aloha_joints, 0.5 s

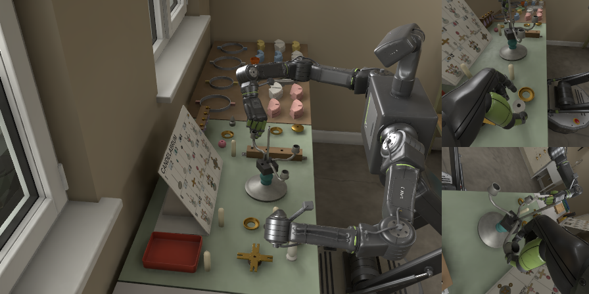R joints 87 25 -74 75 116 -85 -78, 500 -41 187, 16 8 -98, -57 82 -3, 12, tips 16 27 124, 15 64 125, 6 45 62, -10 43 56, -22 42 51. L joints 34 75 -32 84 126 -94 -44, 350 387 114, -47 -28 -84, -50 87 -1, 30, tips 15 -16 124, 15 -77 125, 6 -43 74, -10 -41 66, -21 -39 59. Torso joints 331. Base. Camera 418 1376 1106, 12 -81 -57, -99 -14 -2
[0.597, 1.318, -0.551, 1.462, 2.198, -1.649, -0.776, 0.31, 0.015, -0.016, 0.124, 0.015, -0.077, 0.125, 0.006, -0.043, 0.074, -0.010, -0.041, 0.066, -0.021, -0.039, 0.059, 1.523, 0.440, -1.297, 1.307, 2.023, -1.485, -1.354, 0.13, 0.016, 0.027, 0.124, 0.015, 0.064, 0.125, 0.006, 0.045, 0.062, -0.010, 0.043, 0.056, -0.022, 0.042, 0.051, 0.331, 0.000, 0.000, 0.000]

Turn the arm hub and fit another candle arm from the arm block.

[0.597, 1.318, -0.551, 1.462, 2.198, -1.649, -0.777, 0.31, 0.015, -0.016, 0.124, 0.015, -0.078, 0.125, 0.006, -0.043, 0.074, -0.010, -0.040, 0.065, -0.021, -0.039, 0.059, 1.518, 0.421, -1.300, 1.264, 2.035, -1.508, -1.360, 0.00, 0.017, 0.037, 0.122, 0.016, 0.055, 0.122, 0.006, 0.045, 0.062, -0.011, 0.042, 0.056, -0.022, 0.042, 0.051, 0.331, 0.000, 0.000, 0.000]
